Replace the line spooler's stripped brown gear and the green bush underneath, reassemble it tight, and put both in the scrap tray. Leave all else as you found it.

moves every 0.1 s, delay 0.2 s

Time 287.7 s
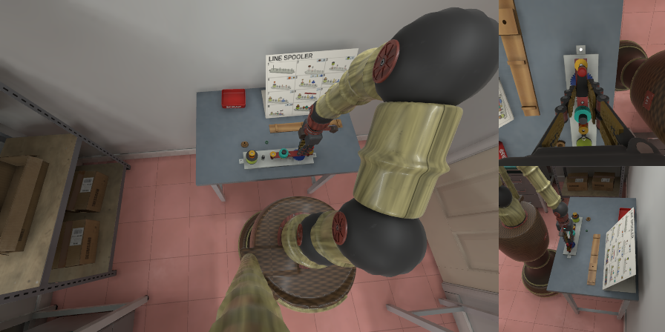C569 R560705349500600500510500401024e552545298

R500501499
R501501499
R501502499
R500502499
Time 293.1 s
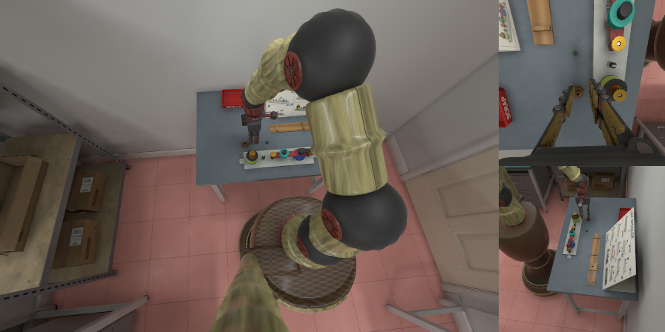C569 R503704364501600500510500401030e526550305

R491520501
R498517500
R500510500
R501504499
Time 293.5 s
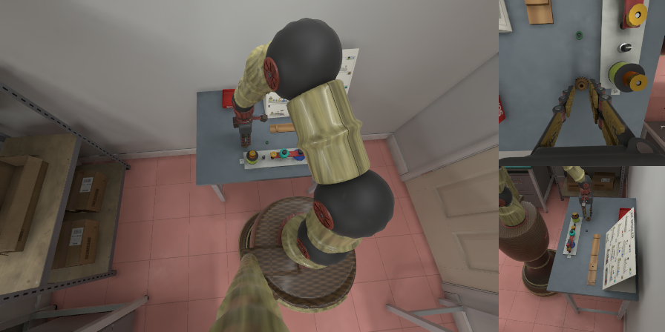C569 R496713366501600500510499401030e520556311

hold
hold
hold
R501501500
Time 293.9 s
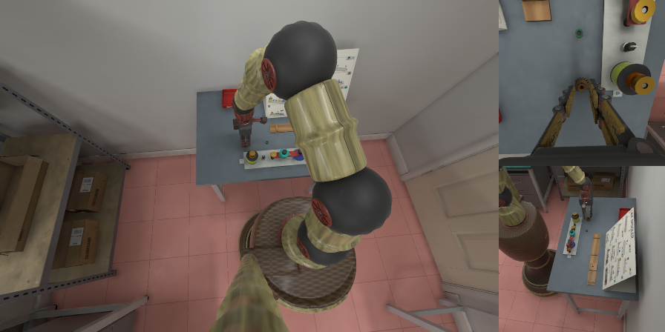C569 R496715366500600500510500401030e519558313

R501504500
R501508499
R500509499
R500507498
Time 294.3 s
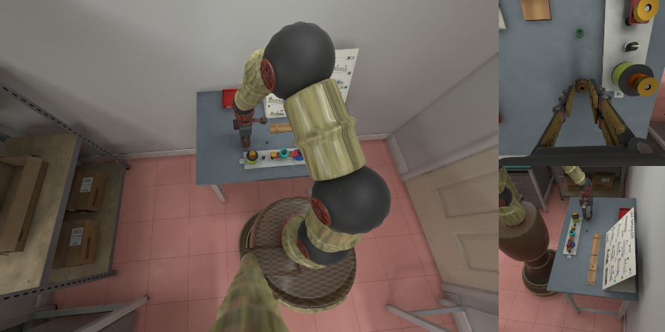C569 R496716366500600500510500401030e519559313

R501503499
R501500499
R501499499
R501499499500500500480
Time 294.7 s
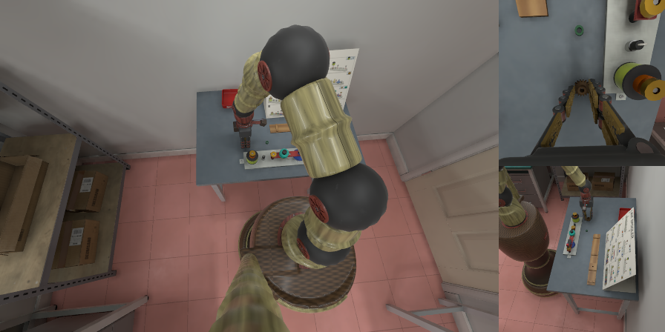C569 R496720366500600500510500401030e518561315

hold
hold
hold
hold
hold
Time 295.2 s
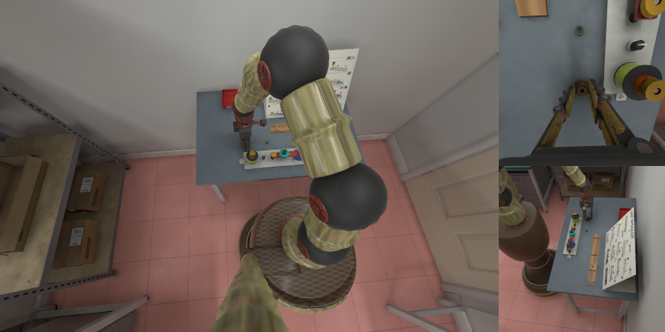C569 R496720366500600500510500401027e518561315

hold
hold
hold
hold
